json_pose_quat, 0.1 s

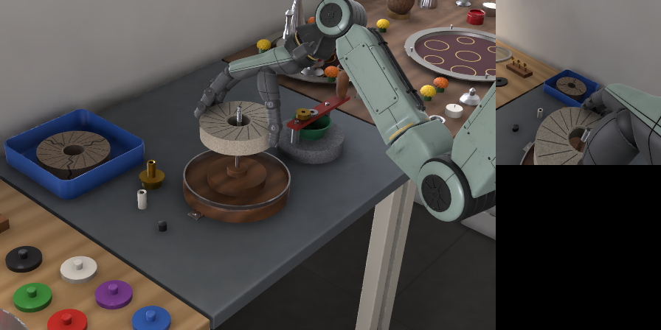R 252 -520 147, 32 13 -94, 49 -87 5, 115, tips 21 -17 145, 27 134 145, 5 131 149, -17 127 146. Base. Camera 871 519 854, -44 -71 -55, -86 50 4
{"arm": {"position": [0.252, -0.520, 0.147], "rotation": [0.022, -0.952, -0.251, -0.173], "gripper": 0.115, "thumb": [0.021, -0.017, 0.145], "index": [0.027, 0.134, 0.145], "middle": [0.005, 0.131, 0.149], "ring": [-0.017, 0.127, 0.146]}, "base": [0.000, 0.000, 0.000]}

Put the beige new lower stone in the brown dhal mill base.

{"arm": {"position": [0.251, -0.520, 0.110], "rotation": [0.019, -0.953, -0.250, -0.172], "thumb": [0.017, 0.022, 0.148], "index": [0.025, 0.087, 0.152], "middle": [0.006, 0.106, 0.150], "ring": [-0.012, 0.113, 0.148]}}
